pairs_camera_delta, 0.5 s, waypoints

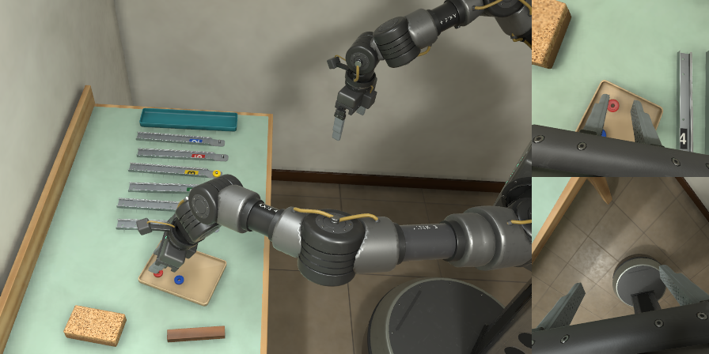R 210 -138 1297, -5 65 75, 59 -59 55, 110. L -242 185 1148, -54 51 67, 11 -75 65, 33. Camera 1050, 5 -65 -75

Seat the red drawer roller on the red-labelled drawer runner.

R: position x=+0 y=+0 z=+0 | L: position x=-3 y=+13 z=+5 rotation rx=+0.1 ry=-1.0 rz=-1.0
